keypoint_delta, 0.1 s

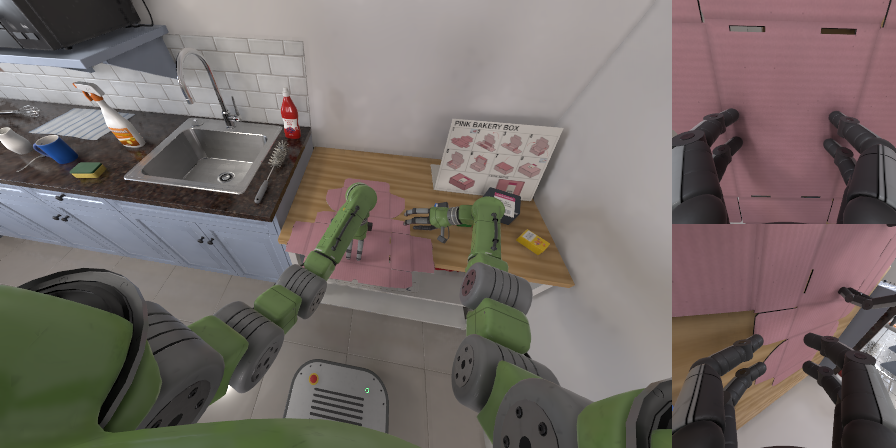R 293 681 532, -61 68 40, -78 -61 -15, 44, tips 18 -30 147, 18 30 147, -18 30 147, -18 -30 147. L 73 723 454, 1 100 0, 17 0 99, 100, tips 18 58 147, 18 -58 146, -18 -58 147, -18 57 147. Base. Camera 1540, 0 80 60, 100 0 0

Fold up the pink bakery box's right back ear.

R500500501504504500497498499t500501500i500500500m500500500r500500500 L500506499500502503498500495t500500500i500500500m500500500r500501499
